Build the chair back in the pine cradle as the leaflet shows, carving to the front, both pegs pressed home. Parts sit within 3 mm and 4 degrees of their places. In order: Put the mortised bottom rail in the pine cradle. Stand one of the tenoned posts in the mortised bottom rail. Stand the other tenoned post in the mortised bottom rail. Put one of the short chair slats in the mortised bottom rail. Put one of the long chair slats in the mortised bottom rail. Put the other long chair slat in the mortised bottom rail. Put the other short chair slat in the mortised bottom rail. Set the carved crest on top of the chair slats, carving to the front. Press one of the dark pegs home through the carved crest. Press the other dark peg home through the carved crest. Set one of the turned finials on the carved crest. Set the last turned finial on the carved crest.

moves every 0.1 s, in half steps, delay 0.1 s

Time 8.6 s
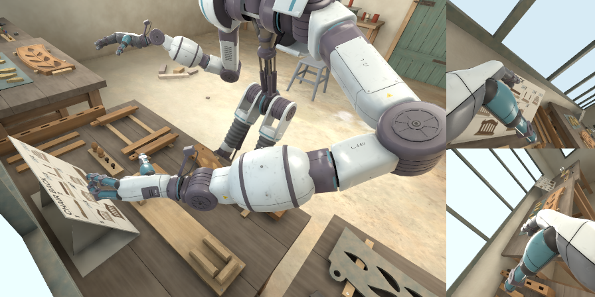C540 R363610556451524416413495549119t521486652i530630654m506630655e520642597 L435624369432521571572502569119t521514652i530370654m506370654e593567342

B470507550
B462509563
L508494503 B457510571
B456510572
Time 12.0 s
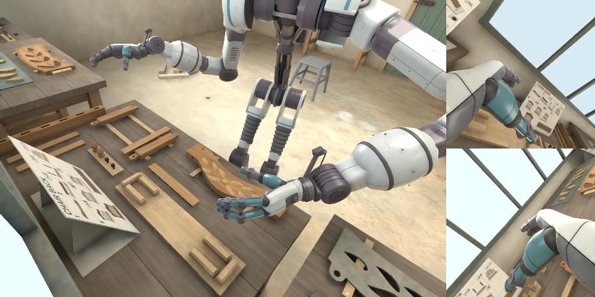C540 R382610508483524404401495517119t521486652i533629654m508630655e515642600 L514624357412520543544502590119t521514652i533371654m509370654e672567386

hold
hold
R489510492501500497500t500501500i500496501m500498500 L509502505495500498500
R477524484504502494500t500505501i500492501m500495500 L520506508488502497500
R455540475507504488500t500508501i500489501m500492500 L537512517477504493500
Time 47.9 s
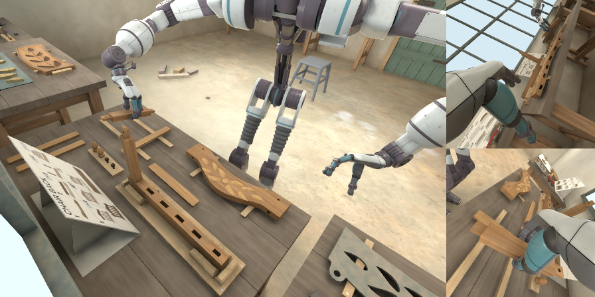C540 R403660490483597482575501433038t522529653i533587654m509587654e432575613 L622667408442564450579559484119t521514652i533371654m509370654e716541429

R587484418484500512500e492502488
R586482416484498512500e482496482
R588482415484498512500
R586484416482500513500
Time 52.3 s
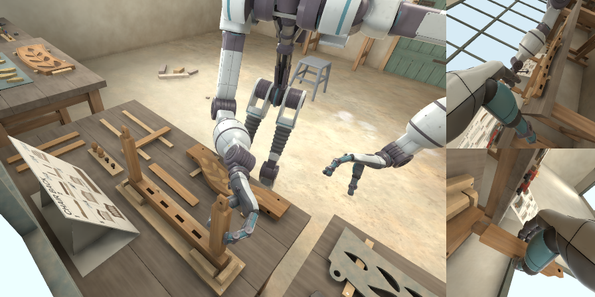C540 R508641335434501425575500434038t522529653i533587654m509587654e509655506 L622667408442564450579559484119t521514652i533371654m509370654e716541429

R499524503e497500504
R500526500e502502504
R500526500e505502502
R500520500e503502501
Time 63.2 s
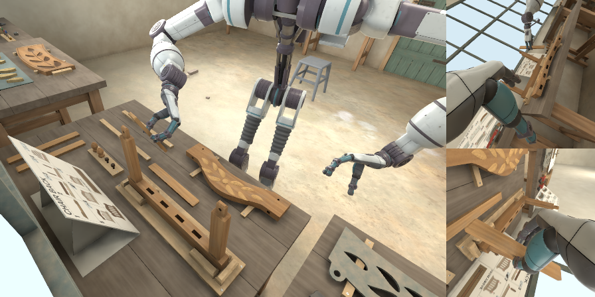C540 R442639427434542437572511432030t521531653i533582654m508582654e427598588 L622667408442564450579559484119t521514652i533371654m509370654e716541429

R526492403465496519500
R534492410465496519500
R540488418467496518500
R533492426472496516500
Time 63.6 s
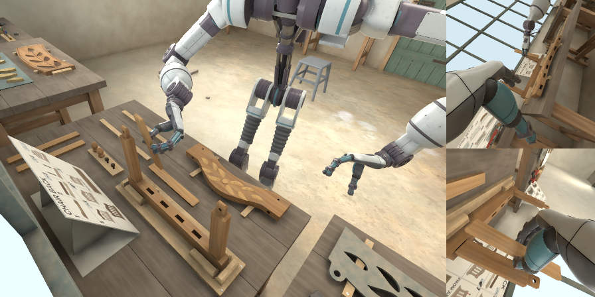C540 R448635408432517429573504432030t521531653i533582654m508582654e443623578 L622667408442564450579559484119t521514652i533371654m509370654e716541429

R517500430477496511500
R495512438486496507500
R477520449493498503500
R474518464
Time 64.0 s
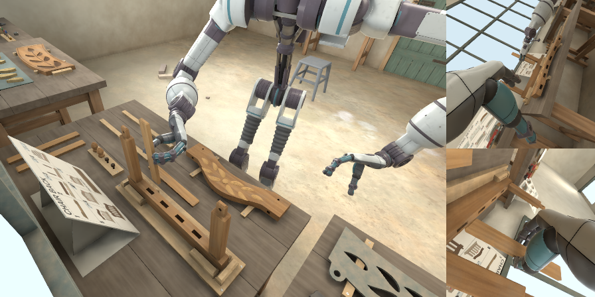C540 R451634395433503426574500433030t521531653i533582654m508582654e456637567 L622667408442564450579559484119t521514652i533371654m509370654e716541429

R481514478
R491506491
hold
Rt501525493m500489496
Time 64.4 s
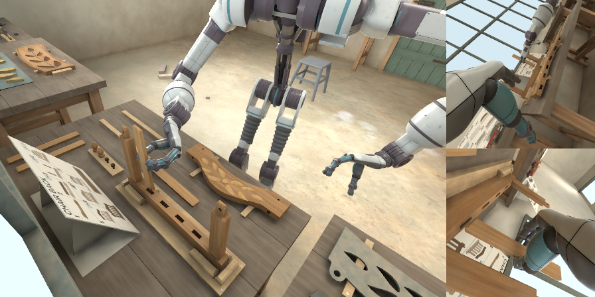C540 R447637391433502426574500433030t521531653i533582654m508582654e456638562 L622667408442564450579559484119t521514652i533371654m509370654e716541429

hold
hold
R501506497497500504500
R502512495495500504500
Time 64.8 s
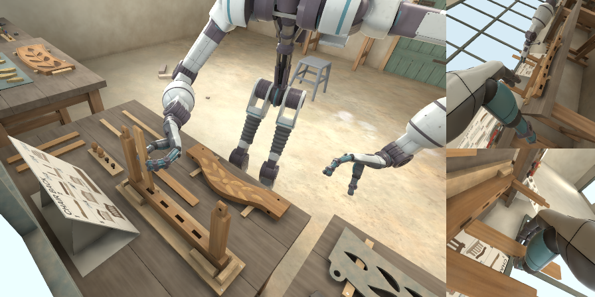C540 R447637391433502426574500433030t521531653i533582654m509582654e456638562 L622667408442564450579559484119t521514652i533371654m509370654e716541429

R503518496
R499514498498500501500
R498514501
R500514500
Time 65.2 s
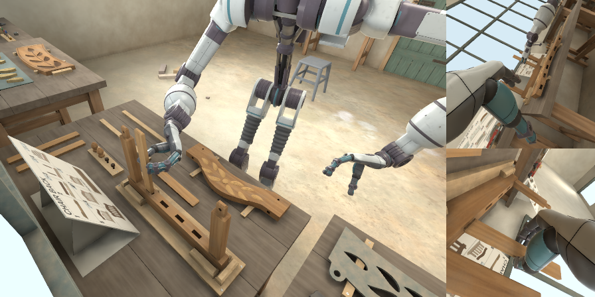C540 R448640390433499425575500433030t521531653i533582654m509582654e460641562 L622667408442564450579559484119t521514652i533371654m509370654e716541429

R500518500
R500524500
R500526500
R501526502
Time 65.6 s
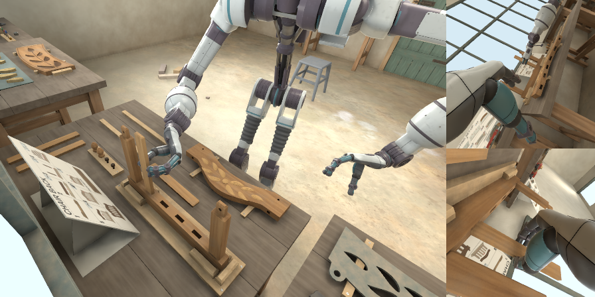C540 R448644390433499425575500433030t521531653i533582654m509582654e463642562 L622667408442564450579559484119t521514652i533371654m509370654e716541429

R501520502
R498516501
hold
hold
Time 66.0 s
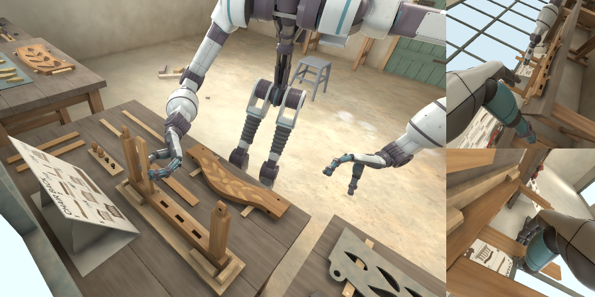C540 R447647390433499425575500433030t521531653i533582654m509582654e466644562 L622667408442564450579559484119t521514652i533371654m509370654e716541429

hold
R500506500
hold
R500504500500500500500t501513497i500494498m500494498
R498502501t501500500i501500500m500499500
Rt500499500i500501500m500501500
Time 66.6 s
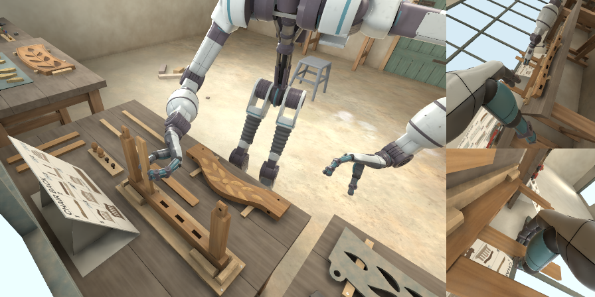C540 R448647390433499425575499433031t520531653i533582654m509582654e466644562 L622667408442564450579559484119t521514652i533371654m509370654e716541429

R498500501
Rt500500499i499501500m500501500
R499498503t500499500i500501500m500501500
R506496508t500496500i500505500m500505500
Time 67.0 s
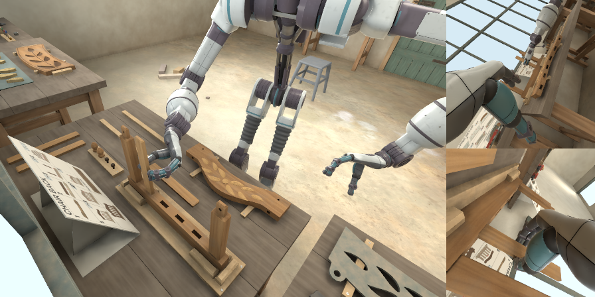C540 R447647390433499425575500433035t520529653i533584655m509584655e466644562 L622667408442564450579559484119t521514652i533371654m509370654e716541429

R517492521t501492501i500510500m500510500
R534492537501502497500t501497500i500504500m500504500
R546494553502506490500t501497500i500504500m500504500
R540504545503512483500t500497500i501504500m500504500
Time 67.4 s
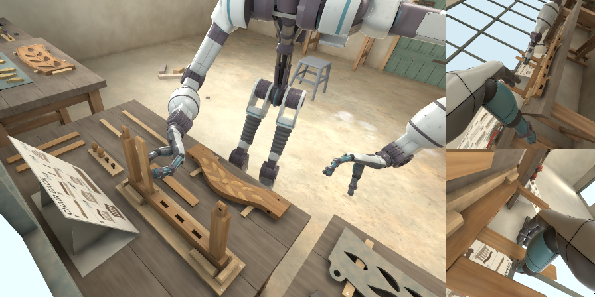C540 R450646394433499426574499433048t521523653i533591655m509592655e468644566 L622667408442564450579559484119t521514652i533371654m509370654e716541429

R511516519503520474500
R490524498503524470500t500498500
R488528494504526467500
R495528503504526467500
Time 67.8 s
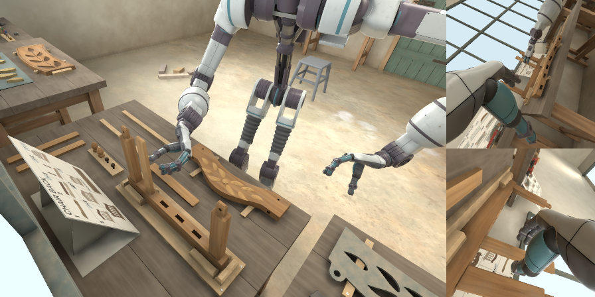C540 R454649399426512434566489425054t521521653i534595655m509595655e480648569 L622667408442564450579559484119t521514652i533371654m509370654e716541429

R503524512504524467500
R508518516502524468500
R511514517502524468500
R510512515503526465500e575518477
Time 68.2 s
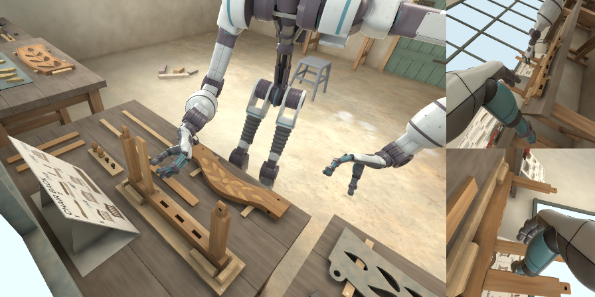C540 R453654402421532447549478415054t521521653i534595655m509596655e496654566 L622667408442564450579559484119t521514652i533371654m509370654e716541429

R509510514503526465500e545512478
R505506511501524466500e519506480
R503506507502524468500e498504479
R502504504502524468500e483502475
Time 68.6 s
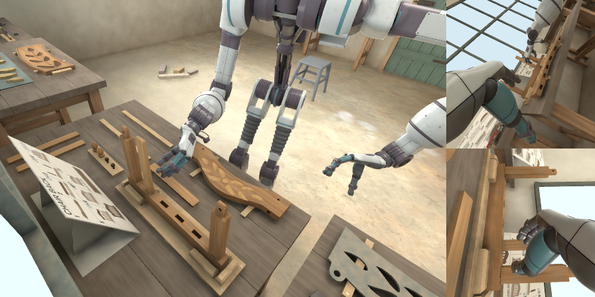C540 R455657405424551461527470409054t521521653i534595655m509596655e506656562 L622667408442564450579559484119t521514652i533371654m509370654e716541429

R500504500501524466500e473502471
R498502496501524466500e467500469
R498506496501524466500e480502463
R498504496501524466500e480502463
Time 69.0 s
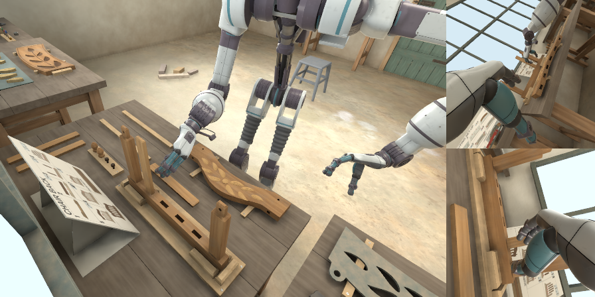C540 R455659406432568473505468406054t521521653i534595655m509596655e502656557 L622667408442564450579559484119t521514652i533371654m509370654e716541429

R499506498501524466500e486504462
R500504500502524468500e476500465
R501508502501526466500e484500468
R500506504501526466500e475498472
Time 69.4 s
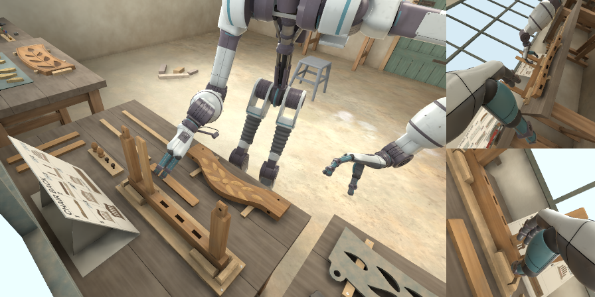C540 R456661406446583484482470406054t521521653i534595655m509596655e498657549 L622667408442564450579559484119t521514652i533371654m509370654e716541429

R503508507501524466500e491500473
R503504510502524468500e492500475
R502504514502524468500e487498477
R499500516502526468500e491500478
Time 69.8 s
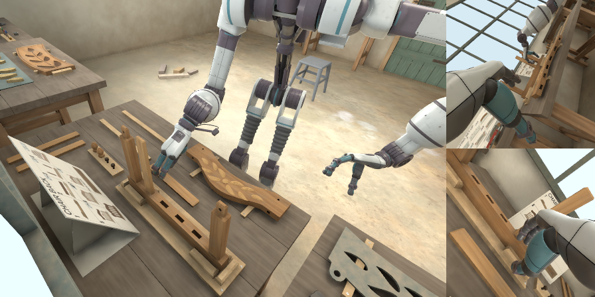C540 R457663408465593492460477411054t521521653i534595655m509596655e496657544 L622667408442564450579559484119t521514652i533371654m509370654e716541429

R500500518504526467500e484498481
R501504515502524468500e485498483
R499512516503524470500e484498490
R502532513503520474500e495500498
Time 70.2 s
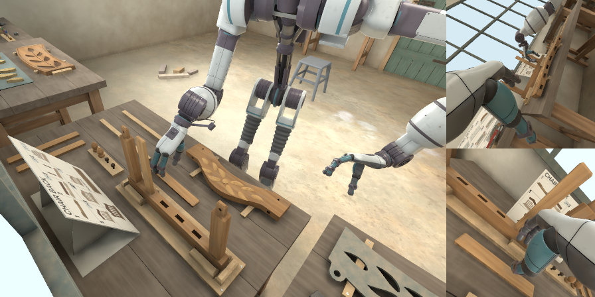C540 R458663411486599498441490420054t521521653i534595655m509596655e492656541 L622667408442564450579559484119t521514652i533371654m509370654e716541429

R502548508502514481500e486496511
R503556505e491496518
R502544504500502496500e499498516
R503522501
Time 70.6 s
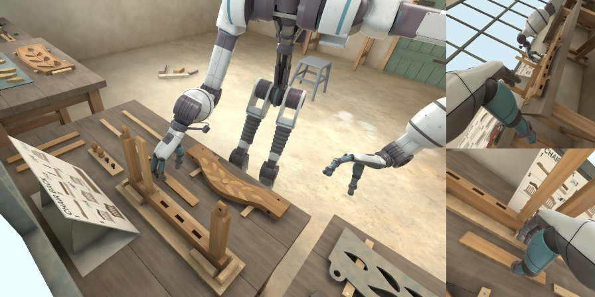C540 R459672414500600500433500426054t521521653i534595655m509596655e491656542 L622667408442564450579559484119t521514652i533371654m509370654e716541429

R500510500500500500500
hold
hold
hold
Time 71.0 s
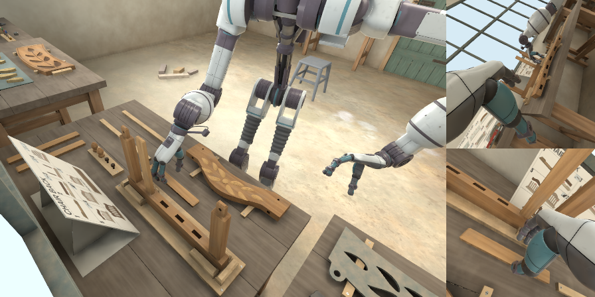C540 R459675414500600500433500426054t521521653i534595655m509596655e491656543 L622667408442564450579559484119t521514652i533371654m509370654e716541429

R500512500
R503526501
R503540501
R503544501
R500542500
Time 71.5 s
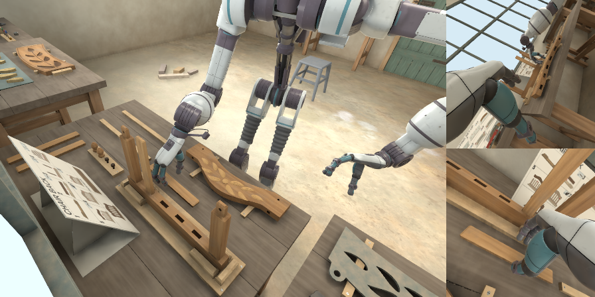C540 R460679414500600500433500426054t521521653i534595655m509596655e492656544 L622667408442564450579559484119t521514652i533371654m509370654e716541429

R500536500
R498526501
R501520502
R501516502
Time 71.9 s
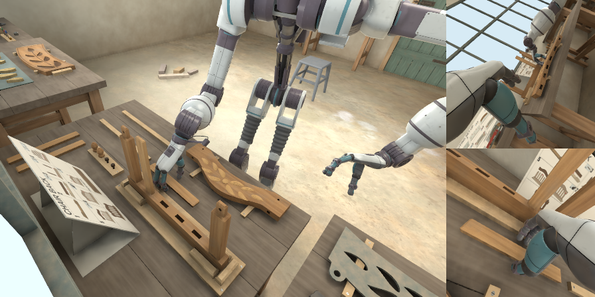C540 R460686413500600500433500426053t521521653i534595655m509594654e494656546 L622667408442564450579559484119t521514652i533371654m509370654e716541429

Rt501503500i500498500m500499501
R498514501t501506500i500495500m500496501
Ri500495500
Rt500505500i500495500m500495500
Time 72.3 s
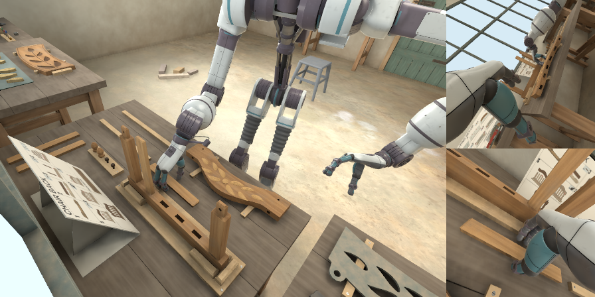C540 R460687413498600498433498426050t521523653i534594655m509593654e494656547 L622667408442564450579559484119t521514652i533371654m509370654e716541429

Rt500504500i500495500m500495500
Rt500504500i500495500m500495500
Rt500504500i500494500
Rt500504500i500494500m500495500
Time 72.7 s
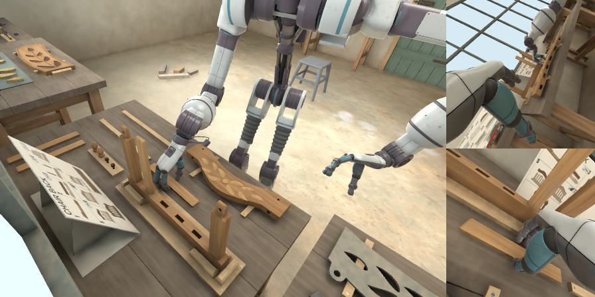C540 R459686413498600498433497426041t522528653i534587655m509591655e494656547 L622667408442564450579559484119t521514652i533371654m509370654e716541429

Rt500504500i500494500m500495500
Rt500499500i500499500m500494500
Rm500495500
Rm500495500
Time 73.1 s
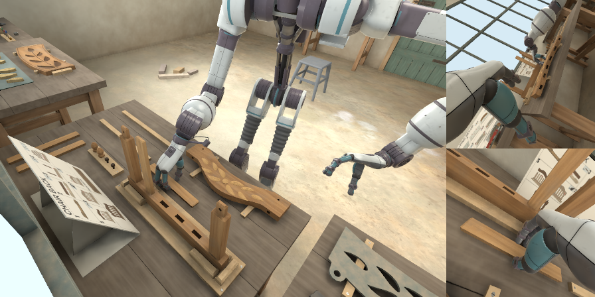C540 R460687413499600499433498426034t522531654i534584655m509586654e494656547 L622668408442564450579559484119t521514652i533371654m509370654e716541429

Rt500504499i499495499m500499499
Rt501514497i499491498m500495498
Rt502523495i498487497m499492497
Rt502526493i498486496m499490496
R501506502i498486496
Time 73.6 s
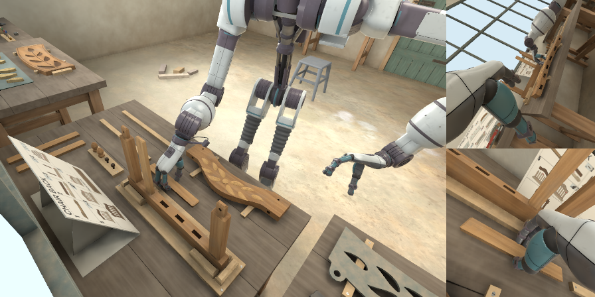C540 R459687413500600499433499426031t522532653i534583655m509584654e494656546 L622667408442564450579559484119t521514652i533371654m509370654e716541429

R501494502i498485496m500489496
R501478502
R500456500
R499444498e484498485
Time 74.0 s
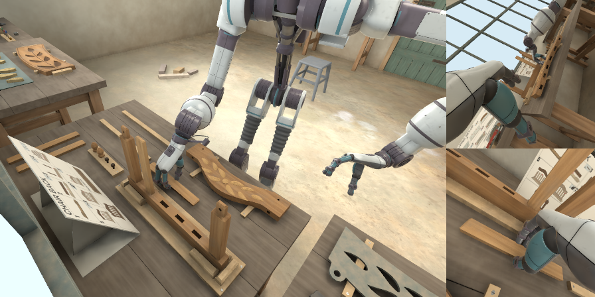C540 R460685414500600500433500426030t521532653i534582655m510583654e494656546 L622667408442564450579559484119t521514652i533371654m509370654e716541429

R499450498e485498487
R500466500e489498490
R500484500
hold
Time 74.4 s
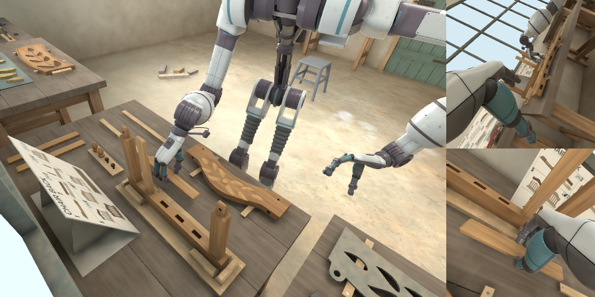C540 R460676414500600500433500426030t521532653i534582655m510583654e492656544 L622667408442564450579559484119t521514652i533371654m509370654e716541429

R500498500
hold
hold
R500482500
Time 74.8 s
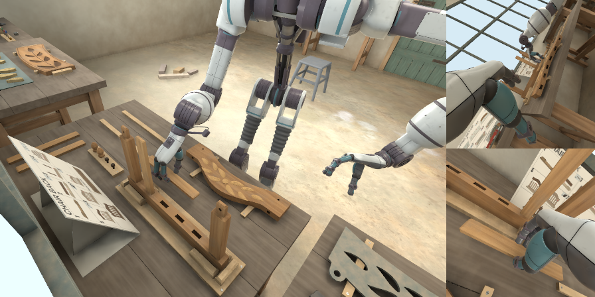C540 R459676414500600500433500426030t521532653i534582655m510583654e491656544 L622667408442564450579559484119t521514652i533371654m509370654e716541429

R501464497500498504500
R503450496497490512500
R507454497497482521500
R513460498496476529500
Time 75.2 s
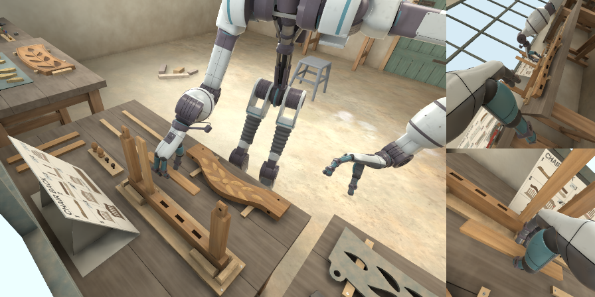C540 R460669413495600499436496423030t521532653i534582655m510583654e490656543 L622667408442564450579559484119t521514652i533371654m509370654e716541429

R519470502497474530500
R522478505497474530500
R522476505495474531500
R523476502495474531500
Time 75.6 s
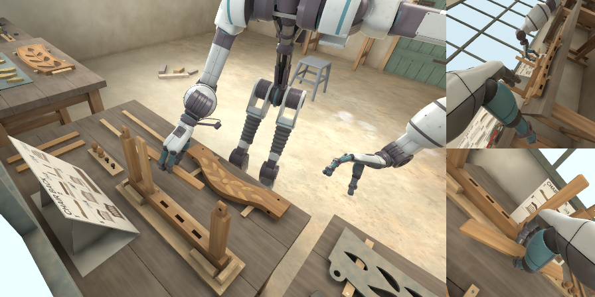C540 R462662413474596494452482414030t521532653i534582655m510583654e484654548 L622667408442564450579559484119t521514652i533371654m509370654e716541429

R523476502495476531500
R521476498497476530500e465484524
R520474495498474532500
R515472490498474532500
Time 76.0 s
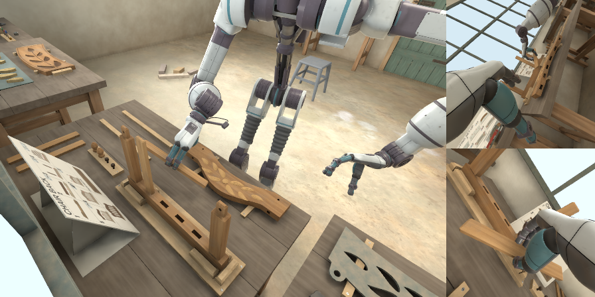C540 R466657413455588485473471408030t521532653i534582655m510583654e479651554 L622667408442564450579559484119t521514652i533371654m509370654e716541429

R515474490498476532500t504525493
R516470488498476532500
R516472488498476532500
R515472484498476532500
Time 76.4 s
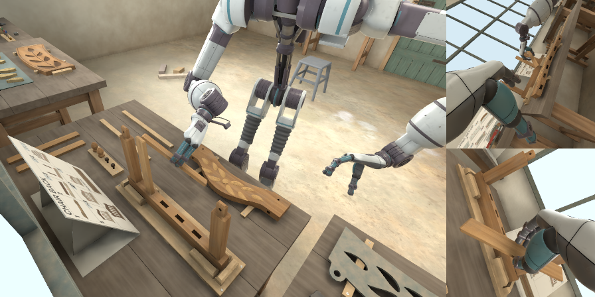C540 R469650410439575475496466406030t522532653i534582655m510583654e471648556 L622667408442564450579559484119t521514652i533371654m509370654e716541429

R511474481498476532500
R507474479496476533500
R507478477496476533500
R506478475498476532500e454476493
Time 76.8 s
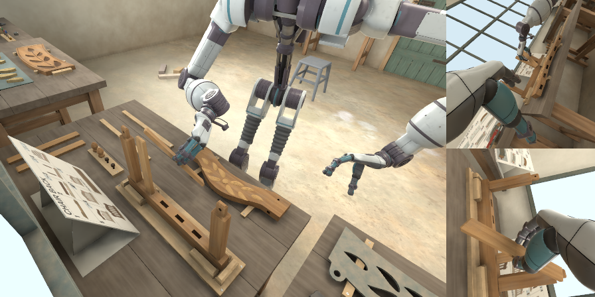C540 R470644406429559463520466408030t522532653i534582655m510583654e464645556 L622667408442564450579559484119t521514652i533371654m509370654e716541429

R502478472498478532500e452474488
R500480469498478532500
R497482466496476533500
R494482465496476533500
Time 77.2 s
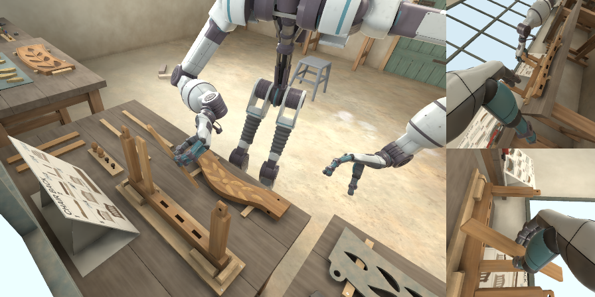C540 R471639400423541451541472413030t522532653i534582655m510583654e456640554 L622667408442564450579559484119t521514652i533371654m509370654e716541429

R493482468497478535500
R495480467497478535500
R499480470496478533500
R501476475498478532500
